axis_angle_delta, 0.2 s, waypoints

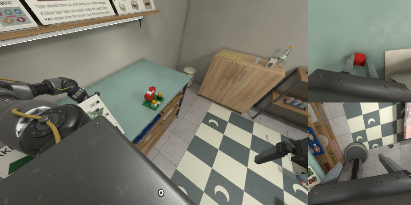R 346 -154 350, 0 0 -100, 0 -100 0, 110. L 206 690 21, 20 -6 -98, -28 -96 0, 31. Base. Head 40 47. Camera 111 75 644, 52 43 -74, 64 -77 1

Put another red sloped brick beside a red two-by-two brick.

right position: 0.0 0.0 0.0
left position: 1.0 0.3 3.4; rotation: -0.41 0.22 0.88 5.6; gripper: 0.0
base: 0.0 0.0 0.0
